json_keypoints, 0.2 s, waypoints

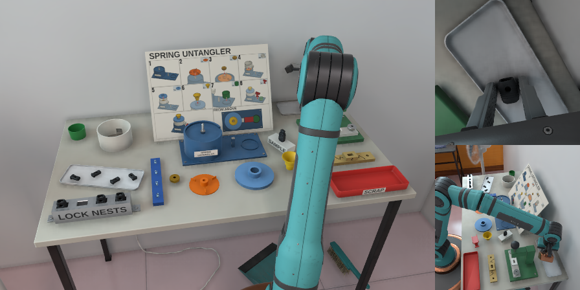R 692 -412 19, 5 7 -100, 84 -55 0, 31. Base. Camera -351 371 771, 74 -30 -60, -38 -93 0
{"arm": {"points": [685.9, -420.8, 138.2, 670.4, -398.0, 18.6, 713.1, -426.1, 18.7]}, "base": [0.0, 0.0, 0.000]}

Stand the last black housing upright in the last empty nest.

{"arm": {"points": [685.8, -421.2, 137.6, 672.4, -399.8, 18.0, 711.0, -425.1, 18.1]}}
